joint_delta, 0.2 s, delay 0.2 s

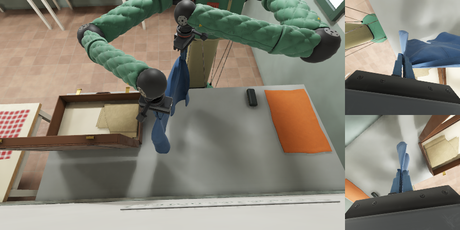R joints 85 53 -71 98 89 -106 61, 807 -345 1304, -1 -1 -100, -28 -96 1, 5. L joints 96 5 -82 114 98 -96 166, 492 -227 1306, 0 1 -100, 83 -56 0, 5. Torso joints 857. Base. Camera 1096 -283 1894, -44 -1 -90, 2 100 -2

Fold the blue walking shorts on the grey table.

R502481501492493502439495 L503451500464497504511495 B500500500
